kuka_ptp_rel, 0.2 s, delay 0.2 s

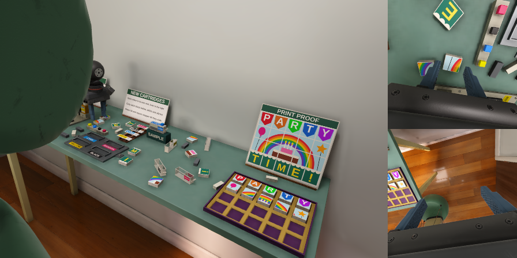R joints 119 68 -95 99 -76 109 -147, 697 -506 295, 0 0 -100, 0 -100 0, 110. L joints 104 73 -105 82 94 -89 -85, 765 709 40, 0 0 -100, -100 7 0, 47. Torso joints 452. Base. Camera 56 -213 511, 79 45 -42, 52 -85 7

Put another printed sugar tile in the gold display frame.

L: PTP_REL {A1 -0.20, A2 0.02, A3 0.03, A4 0.03, A5 -0.04, A6 0.11, A7 -0.10}
L: GRIP(31.4)
